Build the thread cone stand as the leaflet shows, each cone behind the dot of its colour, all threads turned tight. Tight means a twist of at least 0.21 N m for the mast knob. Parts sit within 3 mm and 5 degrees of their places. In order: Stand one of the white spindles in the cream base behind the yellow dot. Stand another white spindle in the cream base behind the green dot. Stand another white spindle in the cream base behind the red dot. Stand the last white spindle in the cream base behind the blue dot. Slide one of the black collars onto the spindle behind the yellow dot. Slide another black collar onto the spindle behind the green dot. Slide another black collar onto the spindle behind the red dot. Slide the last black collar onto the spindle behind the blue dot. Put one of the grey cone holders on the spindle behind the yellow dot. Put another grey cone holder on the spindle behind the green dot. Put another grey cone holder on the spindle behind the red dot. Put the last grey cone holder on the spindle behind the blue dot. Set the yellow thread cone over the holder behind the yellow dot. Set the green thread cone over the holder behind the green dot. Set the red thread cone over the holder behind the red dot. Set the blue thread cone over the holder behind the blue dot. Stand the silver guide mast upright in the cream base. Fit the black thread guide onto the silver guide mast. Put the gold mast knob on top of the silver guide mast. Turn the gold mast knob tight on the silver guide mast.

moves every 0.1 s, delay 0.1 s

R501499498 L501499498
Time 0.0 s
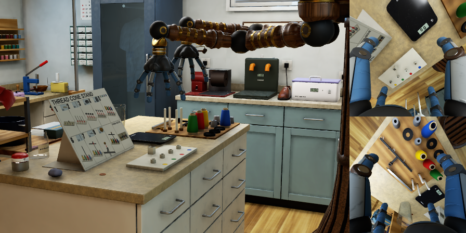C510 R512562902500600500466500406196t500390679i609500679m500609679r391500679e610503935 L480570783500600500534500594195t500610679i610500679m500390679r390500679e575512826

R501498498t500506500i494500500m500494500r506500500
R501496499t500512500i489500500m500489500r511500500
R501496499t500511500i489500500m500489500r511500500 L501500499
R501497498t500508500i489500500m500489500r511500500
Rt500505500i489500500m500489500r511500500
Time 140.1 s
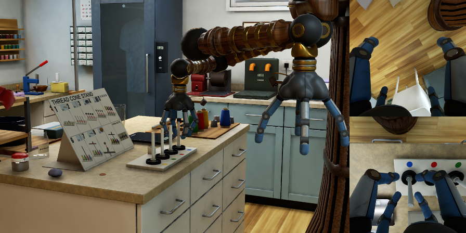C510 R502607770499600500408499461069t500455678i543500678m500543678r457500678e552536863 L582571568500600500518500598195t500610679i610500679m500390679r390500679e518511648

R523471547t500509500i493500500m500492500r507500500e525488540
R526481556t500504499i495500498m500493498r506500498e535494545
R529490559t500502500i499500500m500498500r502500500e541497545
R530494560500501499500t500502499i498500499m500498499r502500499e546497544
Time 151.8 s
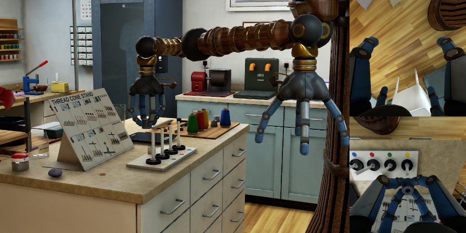C510 R471586712500600500408500462029t500477679i523500678m500525678r475500678e532516798 L582571568500600500518500598195t500610679i610500679m500390679r390500679e518511648

Ri484499492r518500491
hold
hold
hold
hold
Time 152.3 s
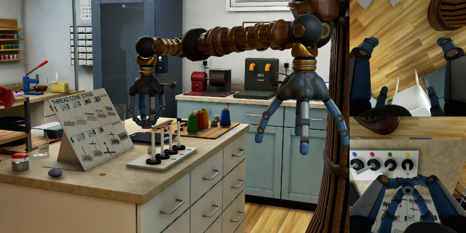C510 R471586712500600500408500462029t500477679i523500679m500525678r475500678e532516798 L582571568500600500518500598195t500610679i610500679m500390679r390500679e517511648

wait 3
R506500500
R511501498
R515503497
R516505496
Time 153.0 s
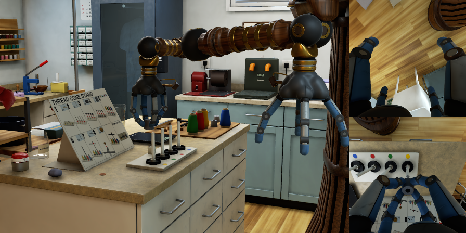C510 R474586711500600500408500462029t500477679i523500679m500525678r475500678e532516799 L582571568500600500518500598195t500610679i610500679m500390679r390500679e517511648

R511507497
R505507499
R502508501
R501510501
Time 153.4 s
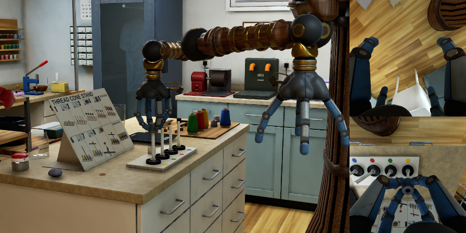C510 R477590710500600500408500462029t500477679i523500679m500525678r475500678e532519800 L582571568500600500518500598195t500610679i610500679m500390679r390500679e517511648

R501517501
R502525501e502510493
R502533501e503513493
R501536501
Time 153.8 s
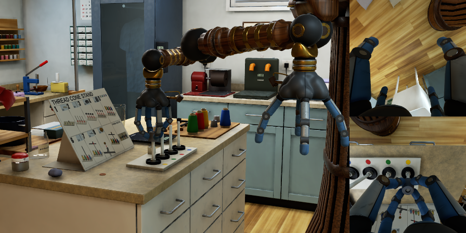C510 R477599710500600500408500462029t500477679i523500679m500525678r475500678e533523799 L582571568500600500518500598195t500610679i610500679m500390679r390500679e517511648

R502533501
R502526500
R502518500i484500492m499483492
R501511501
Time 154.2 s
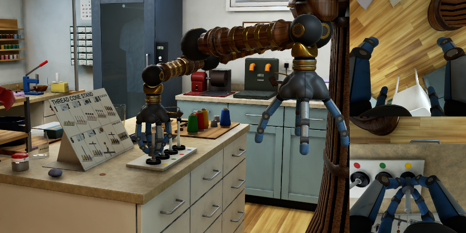C510 R477613710501600500408501462029t500477679i523500679m500525678r475500678e535530797 L582571568500600500518500598195t500610679i610500679m500390679r390500679e517511648

R501505501
R502501501
hold
hold
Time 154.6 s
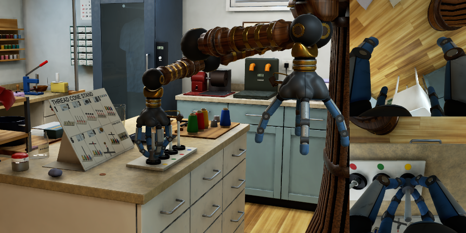C510 R477616710500600500408500462029t500478679i523500679m500526679r475500678e535532796 L582571568500600500518500598195t500610679i610500679m500390679r390500679e517511648

Rt500509496i488500494m499487494r514500493
Rt500503499i496500498m500495498r505500498
Rt500499500i501500500m500501500r499500500
Rt500499500i501500500m500501500r499500500
Rt500498500i501500500m500502500r498500500
Ri502500500m500502500r498500500
Rt500493499i506500499m500506499r494500499
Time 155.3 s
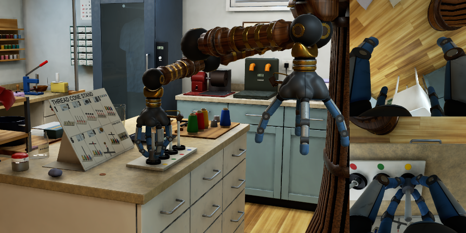C510 R477616710500600500408500462034t500475679i526500679m500528679r473500679e535532797 L582571568500600500518500598195t500610679i610500679m500390679r390500679e517511648

Rt500492500i507500500m500506500r494500500
Rt500494500m500504500r496500500
hold
R501498501
R501493501
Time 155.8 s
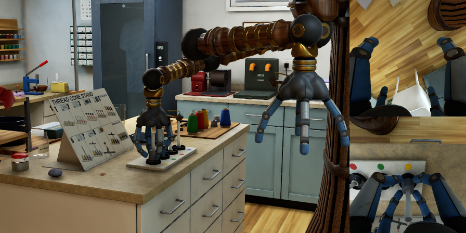C510 R477616710500600500408500462047t500467679i532500679m500533679r467500679e535532797 L582571568500600500518500598195t500610679i610500679m500390679r390500679e517511648

R501486501
R502475501e496486499
R502464501e495480500
R501455502e495478501
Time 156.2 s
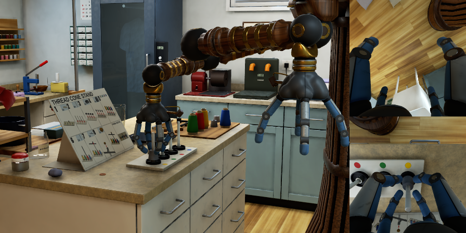C510 R477610710500600500408500462047t500467679i533500679m500533679r467500679e534529798 L582571568500600500518500598195t500610679i610500679m500390679r390500679e517511648

R503453504e495479502
R507461513e496485512
R512474524e498493525
R517488537e500500538
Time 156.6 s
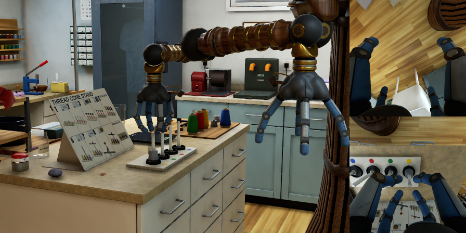C510 R478591712499600500408499462047t500467679i533500679m500533679r467500679e532520803 L582571568500600500518500598195t500610679i610500679m500390679r390500679e518511648

R522496549500499499500e504506550
R526499556e508507557
R529500560500499499500e512508559
R530501561e516509558
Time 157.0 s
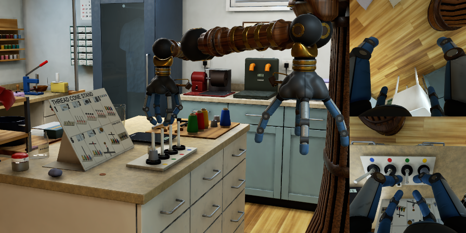C510 R487588732499600499408499461047t500467679i533500679m500533679r467500679e534521826 L582571568500600500518500598195t500610679i610500679m500390679r390500679e517511648

R529501560501499498500e520508556
R529501560e523506554
R529501561501499498500e527506554
R529501561e531506553
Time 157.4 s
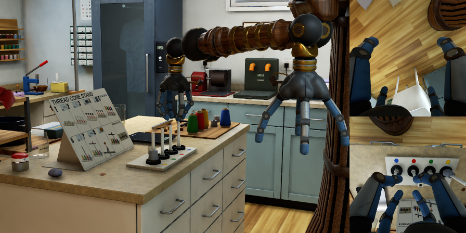C510 R499588758499600500409499459047t500467679i533500679m500533679r467500679e543524854 L582571568500600500518500598195t500610679i610500679m500390679r390500679e518511648

R529500561500499499500e535504552
R529500561e538502550
R529501561e541502547
R529501561501499498500e544501544
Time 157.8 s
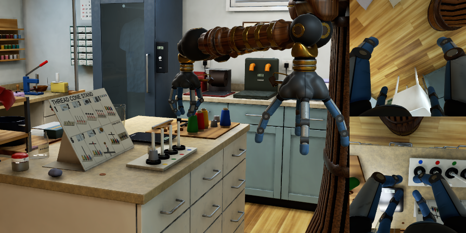C510 R511588785499600499409498458047t500467679i533500679m500533679r467500679e559526878 L582571568500600500518500598195t500610679i610500679m500390679r390500679e518511648

R529501561e548501542
R529500560500499499500e551499539
R529500560500499499500e554496537
R529500561
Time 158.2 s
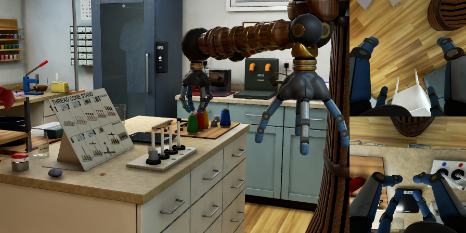C510 R522588811499600499410499457047t500467679i533500679m500533679r467500679e581526899 L582571568500600500518500598195t500610679i610500679m500390679r390500679e518511648

R528501561501499499500
R528501561
R529500561e561492521
R529500560500499499500e561490517
